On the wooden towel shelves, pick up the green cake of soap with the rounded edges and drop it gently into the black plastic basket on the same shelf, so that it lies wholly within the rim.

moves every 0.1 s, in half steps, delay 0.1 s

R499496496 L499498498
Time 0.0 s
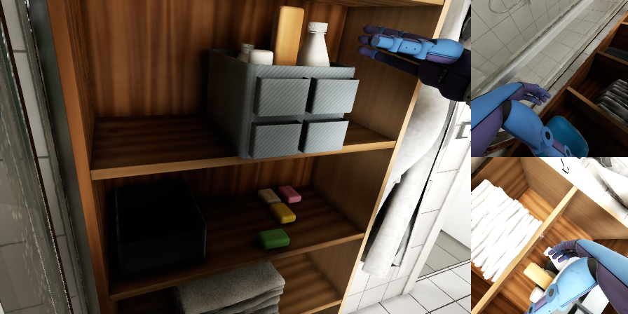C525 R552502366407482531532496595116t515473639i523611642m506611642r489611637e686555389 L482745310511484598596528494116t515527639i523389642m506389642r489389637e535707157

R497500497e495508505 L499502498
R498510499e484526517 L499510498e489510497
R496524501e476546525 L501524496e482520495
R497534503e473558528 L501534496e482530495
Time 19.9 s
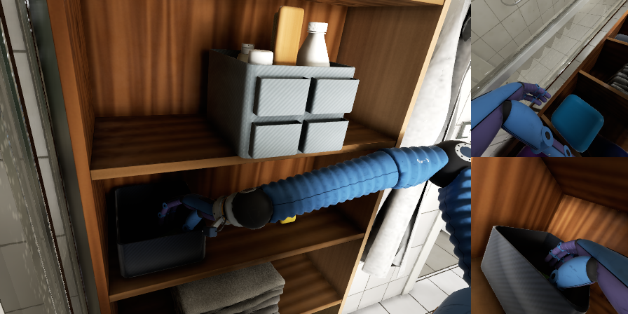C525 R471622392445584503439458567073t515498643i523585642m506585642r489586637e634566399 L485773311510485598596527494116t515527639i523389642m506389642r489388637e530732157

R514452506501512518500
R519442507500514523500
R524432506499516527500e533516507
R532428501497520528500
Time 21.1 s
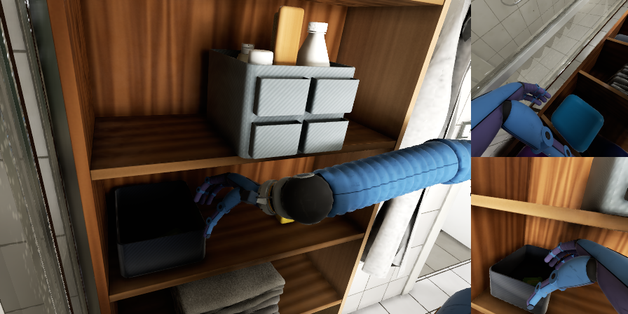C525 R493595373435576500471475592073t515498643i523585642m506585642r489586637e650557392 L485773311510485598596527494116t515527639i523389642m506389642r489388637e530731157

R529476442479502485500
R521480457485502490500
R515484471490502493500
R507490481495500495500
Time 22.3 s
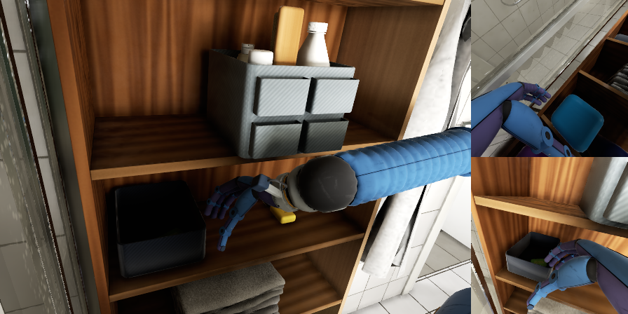C525 R498591362442581491471489595073t515498643i523585642m506585642r489586637e651553388 L485773311510485598596527494116t515527639i523389642m506389642r489388637e530732157

hold
hold
hold
hold
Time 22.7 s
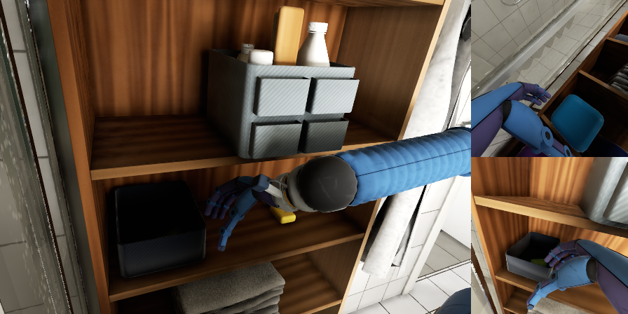C525 R498591362442581491471489595073t515498643i523585642m506585642r489586637e651553388 L485773311510485598596527494116t515527639i523389642m506389642r489388637e530732157

done
